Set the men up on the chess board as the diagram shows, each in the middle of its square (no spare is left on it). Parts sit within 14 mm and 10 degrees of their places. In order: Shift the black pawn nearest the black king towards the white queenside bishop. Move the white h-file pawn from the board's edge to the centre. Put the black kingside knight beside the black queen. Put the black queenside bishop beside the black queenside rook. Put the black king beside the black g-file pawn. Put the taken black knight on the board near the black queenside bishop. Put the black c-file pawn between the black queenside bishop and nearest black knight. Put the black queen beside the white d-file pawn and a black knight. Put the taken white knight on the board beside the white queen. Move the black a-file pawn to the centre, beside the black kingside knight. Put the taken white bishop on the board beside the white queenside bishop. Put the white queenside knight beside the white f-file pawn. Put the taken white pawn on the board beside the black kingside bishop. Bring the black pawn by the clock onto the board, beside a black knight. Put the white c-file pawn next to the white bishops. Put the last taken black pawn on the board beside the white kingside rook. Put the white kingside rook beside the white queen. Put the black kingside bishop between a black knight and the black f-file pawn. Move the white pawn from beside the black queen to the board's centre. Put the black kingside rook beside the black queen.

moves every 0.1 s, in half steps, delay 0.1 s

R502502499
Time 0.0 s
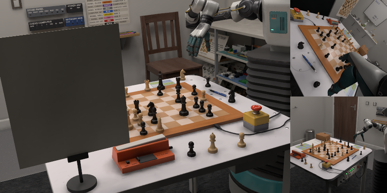C520 R560600683500600500431500428096t515488623i521606624m504606625r487607622l472604602e564574776

hold
Ri501500500r500489501l500498501
Ri502500500m501500500r500458494l502476507
Rm502500500r502436467l506446496
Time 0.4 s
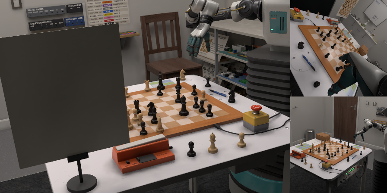C520 R560600683500600500431500428096t515488623i522605624m504606625r487601622l472603603e564573776

Rm502500500r503447447l507438468
Ri501500500r502475452l504461454
Rl501488464
Rl501500483
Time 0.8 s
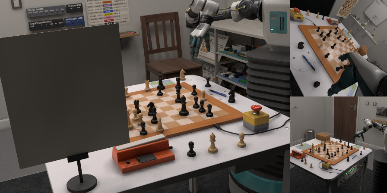C520 R560600683500600500431500428096t515488623i524605624m506606625r490540568l478539566e564573776

Rr500500498l501500495
R504494498l501499497
R504480498l500500498e501492497
R502464499e505482498
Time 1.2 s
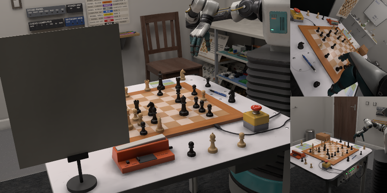C520 R561599683500600500431500428096t515488623i524605624m506606625r490540567l479539561e564574776

R503450501499500503500e506478493
R504452500e501490484
R502462499e502492486
R501468497e504488489
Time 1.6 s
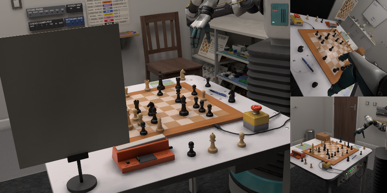C520 R561588683499600499431499428096t515488623i524605624m506606625r490540566l478539560e565571774

R502468499e505484491
R502470499e505482491
R502474499502500499500e506484493
R501478497e509480496
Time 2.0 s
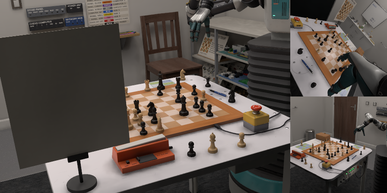C520 R561581683500600500431499428096t515488623i524605624m506606625r490540566l478539560e566567771

R501488497e509482500
hold
hold
hold
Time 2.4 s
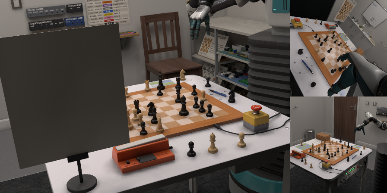C520 R561579683500600500431500428096t515488623i524605624m506606625r490540566l478539560e567565772

hold
hold
B503503498
B509510494
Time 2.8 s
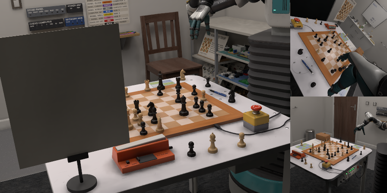C520 R560579683500600500431500428096t515488623i524605624m506606625r490540566l478539560e567566771

B516518490
B524527485
B532535480
B537540477
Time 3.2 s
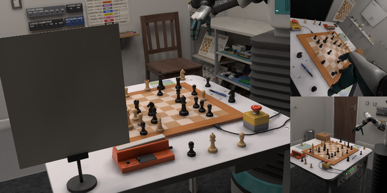C520 R561579675500600500428499430096t515488623i524605624m506606625r490540566l478539560e569566764

B541544475
B544547473
B544547472
B544547472
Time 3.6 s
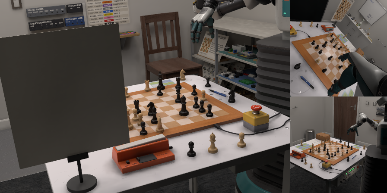C520 R559579657500600500423500436096t515488623i524605624m506606625r490540566l478539560e575566747

B542545473
B538540477
B533535480
B527530483
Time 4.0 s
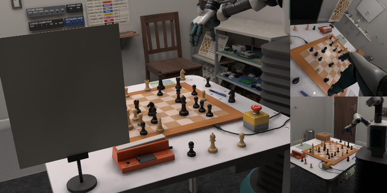C520 R556579638500600500418500443096t515488623i524605624m506606625r490540566l478539560e580565724

B519521488
B512513492
hold
hold
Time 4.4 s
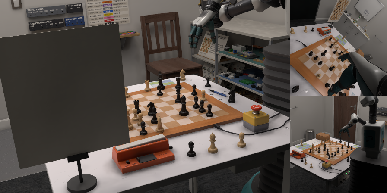C520 R555579632500600500417500445096t515488623i524605624m506606625r490540566l478539560e582565718

R487498495494504496500t500502501i500497501m500498500 B500500500
R468498482486506493500t500512501i500485501m500488500
R450496472480510489500t500511501
R438496471475514487500t500514501i500489500m500488500
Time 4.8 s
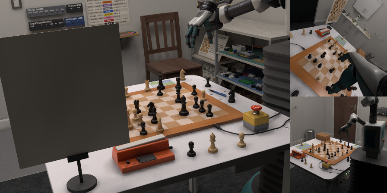C520 R551579630503600493415499447088t515494624i524596626m506600625r490540566l478539560e581567717

R432498471472514486500t500512500i500490500m500488500
R429500473469514485500t500512500i500489500m500488500
R430502477469516485500t500512500i500489500m500488500
R432504480470518487500t500501500i500501500m500499500
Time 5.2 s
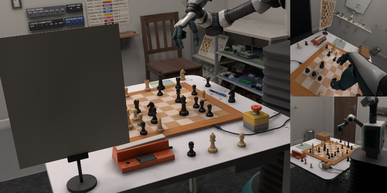C520 R534578623514594469409499458056t515511625i524580626m506583625r490540566l478539560e580574710

R435506483468518488500t500512499i500496499m500495499r500501498l501500499
R438506489467516486500t500502500i500496500m500495500r500501500l501500500
R443506495468518488500t500503500i500495500m500495500
R447506500468520488500t500503500i500498500
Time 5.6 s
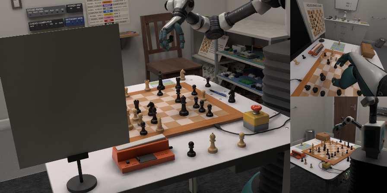C520 R521578620517584448405500469046t515517624i524577625m506578625r490540566l479539559e580576708

R454506505469520490500t501520496i499491498m500492498r500500498l500500498
R459504507469520490500t500501500i500499500m500499500r500499500l500500499
R464504512469520490500i500502500l500500501
R469502514469520490500r500500501l500500501
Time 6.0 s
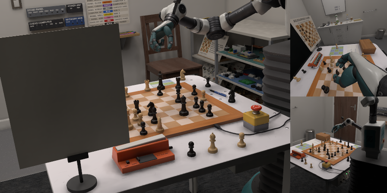C520 R510578621514565426401503484038t515522624i523574625m506575625r490540566l479539559e582578710

R476500515469520490500
R481498515469520490500
R485498516468520488500
R490498516468518488500
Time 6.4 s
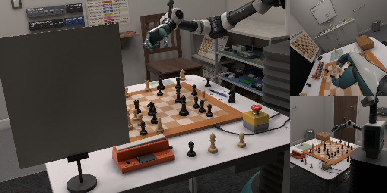C520 R505577624507545411400509498044t515518624i523577625m506576625r490540566l479539560e586577715

R493498514467518486500
R497498512469518485500
R500498511469518485500
R502498510469516485500
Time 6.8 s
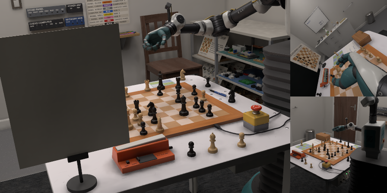C520 R503576627499526403402519506044t515518624i523577625m506576625r490540566l479539560e589576719

R503500512468516484500
R503500512470516483500
R503500512470516483500
R503500512470516483500
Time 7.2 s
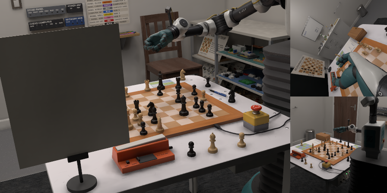C520 R503574630487501401407535512044t515518624i523577625m506576625r490540566l479539560e594575724

R502500514470516483500
R502500514468516484500
R500500515468516484500
R500500515470516483500
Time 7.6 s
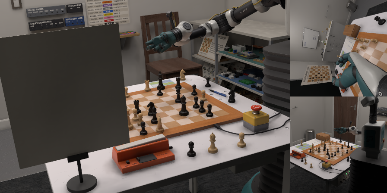C520 R503573634476483405413548514044t515518624i523577625m506576625r490540566l479539560e596575726

R499500518470516483500
R499498518468516484500
R499498518471514485500
R498498521472514486500e513514505
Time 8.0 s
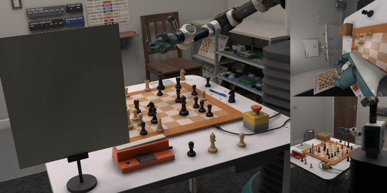C520 R502572639460464416423563510044t515518624i523577625m506576625r490540566l479539560e599574728

R497498521471516485500e518528496
R495498522470516483500e515524495
R494498525470518483500e507508501
R494498525469518485500
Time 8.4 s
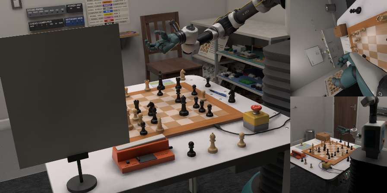C520 R500571645445453431432574504044t515518624i523577625m506576625r490540566l479539560e602578727

R494498525469518485500
R495496527469518485500
R495496527469518485500
R492496526469518485500
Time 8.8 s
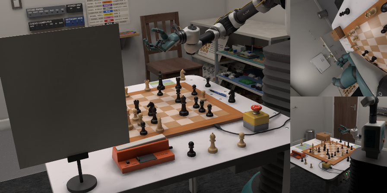C520 R498570651433446448440580495044t515518624i523577625m506576625r490540566l479539560e603578728

R492498526468516484500
R492496526468516484500
R492498526469518485500
R492498526469518485500
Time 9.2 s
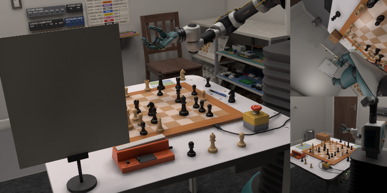C520 R495569658422446470448584483044t515518624i523577625m506576625r490540566l479539560e602577728

R491498524469516485500
R490498522471516485500
R492500521470516483500
R494502520469516481500
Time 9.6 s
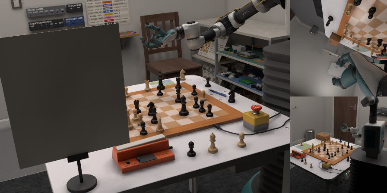C520 R493569665413451493455584469044t515518624i523577625m506576625r490540566l479539560e602578727

R493502519470516483500
R492502517470516483500
R491504515469516481500
R492504512469516481500
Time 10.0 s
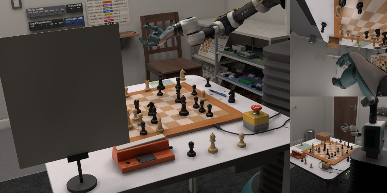C520 R490570670407466515463580453044t515518624i523577625m506576625r490540566l479539560e599577726

R496508511471514480500
R495508509471514480500
R496506506475512483500
R499508503480510485500
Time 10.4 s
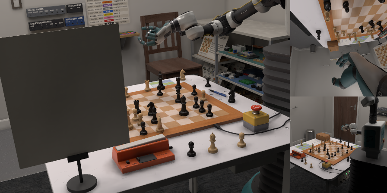C520 R489572673406485530469574440044t515518624i523577625m506576625r490540566l479539560e596577724

R501506502489506490500
hold
hold
hold
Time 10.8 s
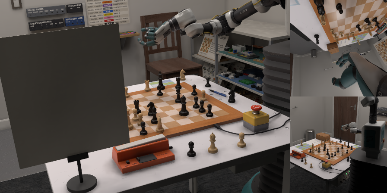C520 R489573674406491534470572437044t515518624i523577625m506576625r490540566l479539560e596577724

hold
R501500497
hold
R503500497
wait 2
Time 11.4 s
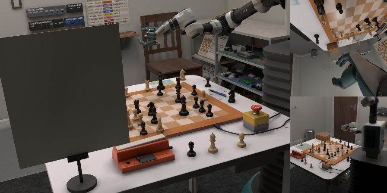C520 R489573674406490533470572437044t515518624i523577625m506576625r490540566l479539560e596577724

hold
R499504498497502497500
R500506500490504492500
R500510500483506486500
R500512500479508483500
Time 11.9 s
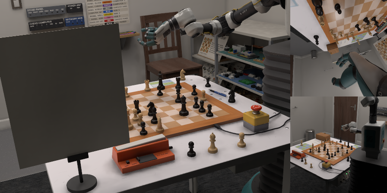C520 R489573674407494535471571435044t515518624i523577625m506576625r490540566l479539560e595577723

R498514501476512480500
R499516498474512477500
R503518497473512475500
R505520496475512474500
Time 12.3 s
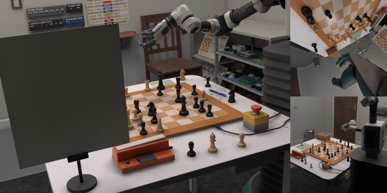C520 R489577675410515541476562425044t515518624i523577625m506576625r490540566l479539560e592576722

R505524496475510474500
R506526493475510474500
R507526492474512472500
R508526490474512472500
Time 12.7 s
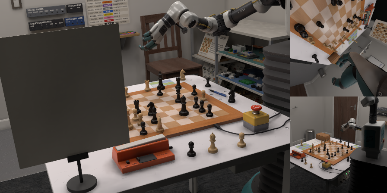C520 R490583674419539543480551416044t515518624i523577625m506576625r490540566l479539560e590576720

R508528490475510474500
R510528489475510474500
R512530488476510471500
R514532487476510471500
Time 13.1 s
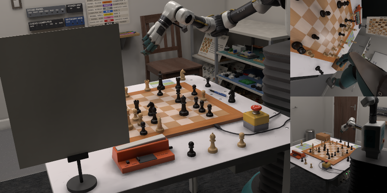C520 R492590672433562539482538409044t515518624i523577625m506576625r490540566l479539560e587576717

R513534485477510473500
R513534485477510473500
R514536483476512471500
R514538483476512471500
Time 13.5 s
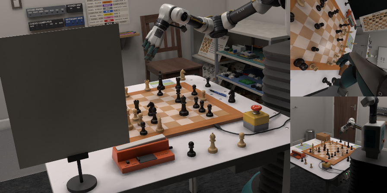C520 R496599668453583530481523405044t515518624i523577625m506576625r490540566l479539560e585577714

R515542480476510471500
R517544479476510471500
R517546479479512472500
R517550479479512472500
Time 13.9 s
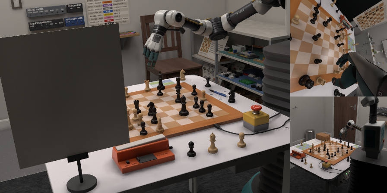C520 R499607664472594518478512403044t515518624i523577625m506576625r490540566l479539560e585579712

R518558477479512472500
R519562478479512474500
R517556484486508480500
R513542490492504488500
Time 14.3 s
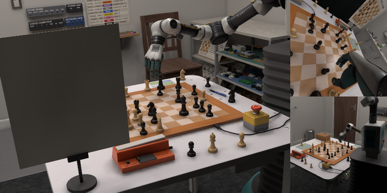C520 R503619659493600504470502404044t515518624i523577625m506576625r490540566l479539560e585584707

R508530494495502494500
R505520498498502496500
R502510499
hold
